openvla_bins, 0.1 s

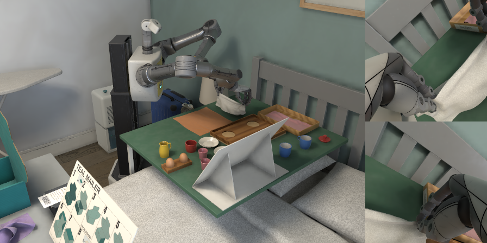R 359 -111 2095, 20 83 53, 89 -38 25, 0, tips 18 48 132, 25 58 135, 6 59 134, -11 55 131. L 230 -178 2222, 7 87 49, -93 24 -29, 0, tips 17 -43 136, 26 -55 136, 6 -55 137, -11 -52 132. Base. Camera 978, -1 -88 -47

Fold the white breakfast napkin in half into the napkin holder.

130 119 125 130 130 125 0 128 128 128 128 128 128 128 128 128 128 128 128 131 119 126 128 130 127 0 128 128 128 128 128 128 128 128 128 128 128 128 128 128 128
